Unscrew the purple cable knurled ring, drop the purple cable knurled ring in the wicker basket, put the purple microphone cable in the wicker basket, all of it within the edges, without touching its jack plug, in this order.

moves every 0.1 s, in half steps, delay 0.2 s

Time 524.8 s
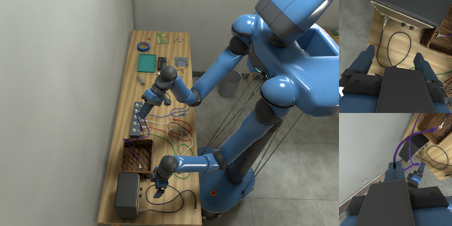C552 R477728421450574455553567551004e543749474 L495795366476597496485500599094e575775394

R499548504549434528500
R501548506549434528500
R501548506548434525500
R499548504546432523500
R499550504543428520500
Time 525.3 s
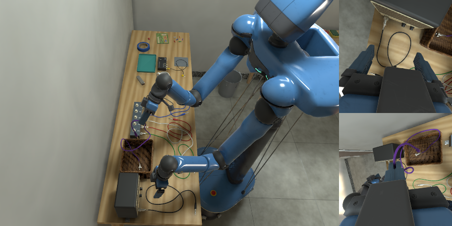C552 R477741422457582462491538592004e545752476 L495795366476597496485500599094e575775394

R499550506537424517500
R498550508534422514500
R500552508532420511500
R500552508531420509500
R501550506531420507500
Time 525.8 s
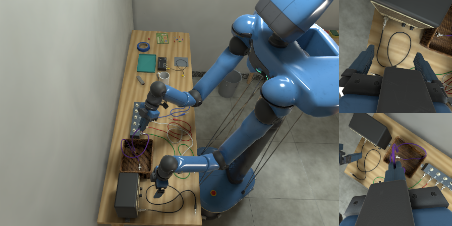C552 R476755424468589467427500569004e546754478 L495795366476597496485500599094e575775394

R500548508531420507500
R500550510531420507500
R500552510531420507500
R498548510529422509500
R498542510527428508500
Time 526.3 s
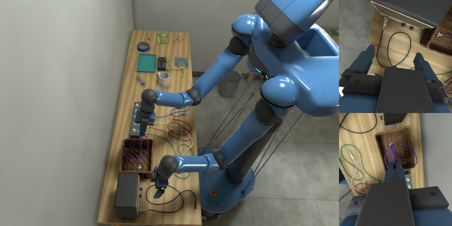C552 R476770426485596477401484496004e544753478 L495795366476597496485500599094e575775394

R498536508523438507500
R499528506518454504500
R499520504514468503500
R500510502507482504500
hold
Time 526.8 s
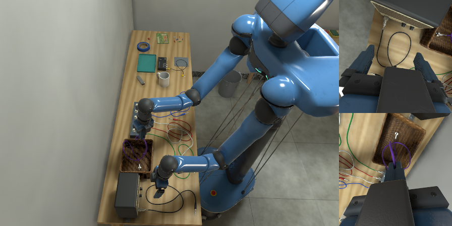C552 R475780428489599490421486441004e543751476 L495795366476597496485500599094e575775394

hold
hold
hold
hold
hold
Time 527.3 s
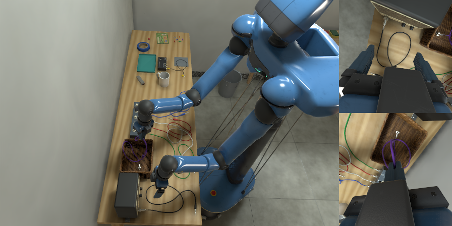C552 R475781428488599492424486436004e544751476 L495795366476597496485500599094e575775394

hold
hold
hold
hold
hold
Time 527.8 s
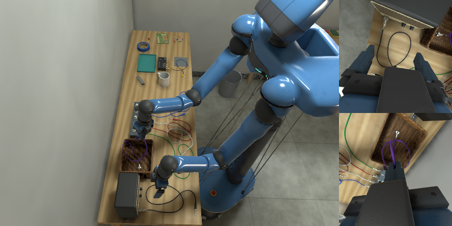C552 R475781428488599492424486437004e544751476 L495795366476597496485500599094e575775394

hold
hold
hold
hold
hold
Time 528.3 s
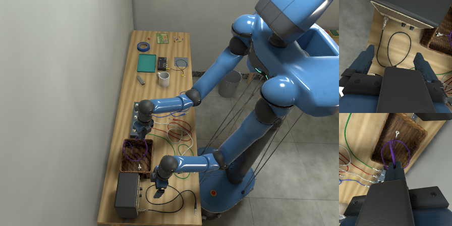C552 R475781428488599492424486437004e544751476 L495795366476597496485500599094e575775394

hold
hold
hold
hold
hold
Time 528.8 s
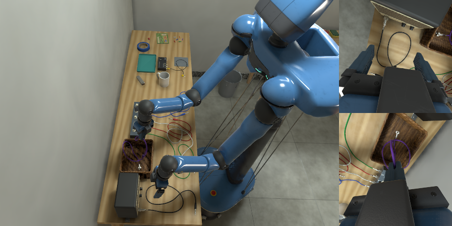C552 R475781428488599492424486437004e544751476 L495795366476597496485500599094e575775394

hold
R506502491502486500500
R513506478503468503500
R518512465503452503500
R522516458505442503500
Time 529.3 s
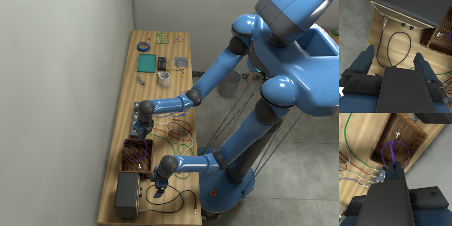C552 R476782427489599492429486431004e544751476 L495795366476597496485500599094e575775394

R522516456505438505500
R524514458505440505500
R517510469503454503500
R511506480502470502500
R504502491502486502500
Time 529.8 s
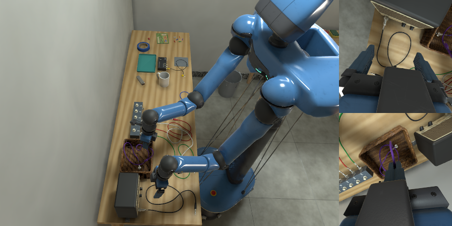C552 R482786416490599491475489404004e547750471 L495795366476597496485500599094e575775394

hold
hold
hold
hold
R494512509
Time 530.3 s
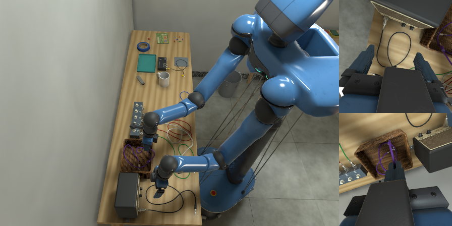C552 R483787414489599491484489402004e547750470 L495795366476597496485500599094e575775394

R485528521
R476544533500502500500
R471554538
R470560540
R469562538502498502500
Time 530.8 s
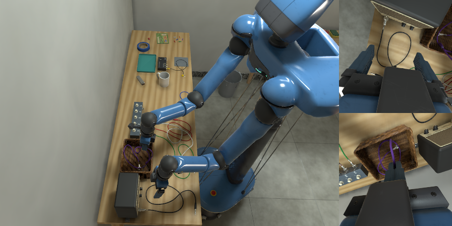C552 R479794419489599491484490402004e547751472 L495795366476597496485500599094e575775394

R471566530501490506500
R475568521500482508500
R476572513502474511500
R478572505501468513500
R482566500499466512500
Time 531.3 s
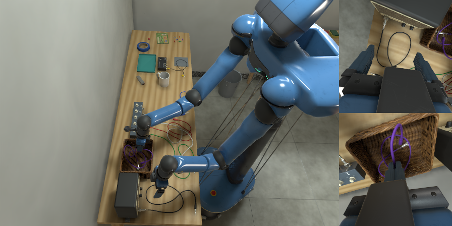C552 R471812427487599491493490401004e545753478 L495795366476597496485500599094e575775394

R486556497500468510500
R489542495500476508500
R493528496501484506500
R496514499499490504500
R500504500500496502500
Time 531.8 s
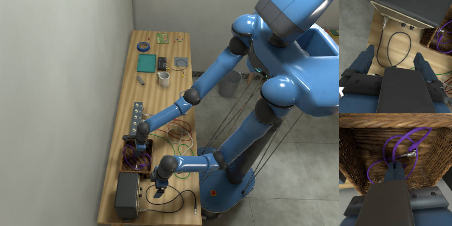C552 R467828427481597487521491403004e543752478 L495795366476597496485500599094e575775394

hold
hold
hold
R500500500500500500538
hold
hold
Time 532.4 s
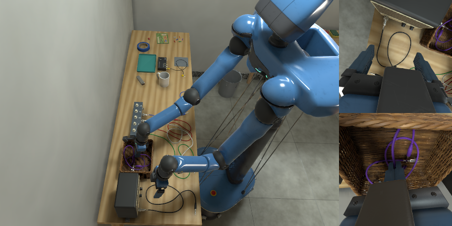C552 R466829427480597486524491403004e543751478 L495795366476597496485500599094e575775394

hold
hold
hold
hold
hold
hold
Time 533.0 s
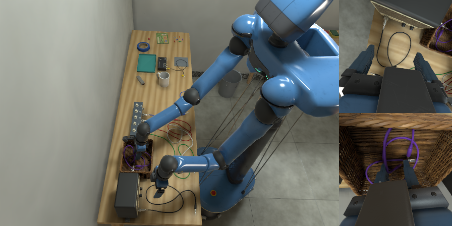C552 R466829427480597486524491403042e543751478 L495795366476597496485500599094e575775394

hold
R504478501
R507452504
R510430509
R516416512
R525412516
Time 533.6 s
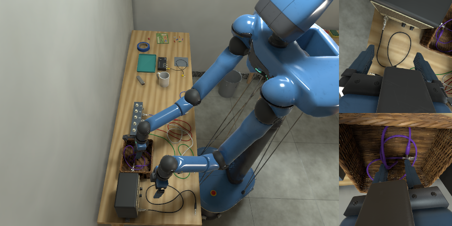C552 R467824427480597486524491403042e545754479 L495795366476597496485500599094e575775394

R534416522
R543424528502500498500
R550430532503500497500
R548438532
R541448528
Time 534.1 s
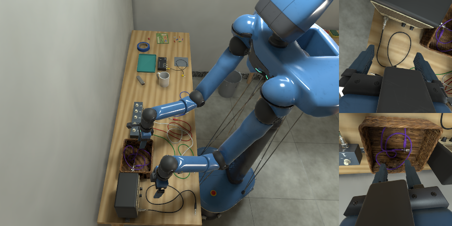C552 R475801433480597487524492403042e552762484 L495795366476597496485500599094e575775394

R532462522
R523474516
R511486507
R502496500500500498500
R500500500
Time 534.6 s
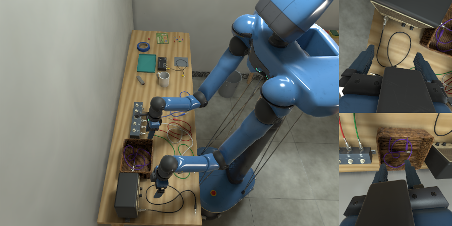C552 R485789439481597487524492403042e556766487 L495795366476597496485500599094e575775394

hold
hold
hold
hold
hold
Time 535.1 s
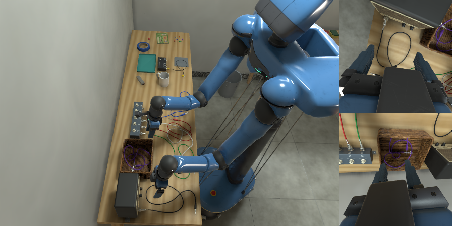C552 R485788439481597487524492403042e556766487 L495795366476597496485500599094e575775394

hold
hold
hold
hold
hold
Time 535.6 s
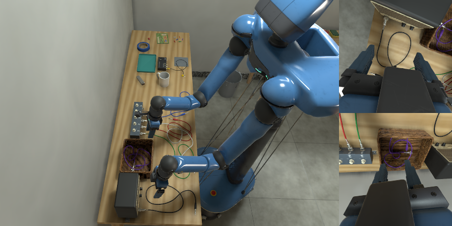C552 R485788439481597487524492403042e556766487 L495795366476597496485500599094e575775394

done
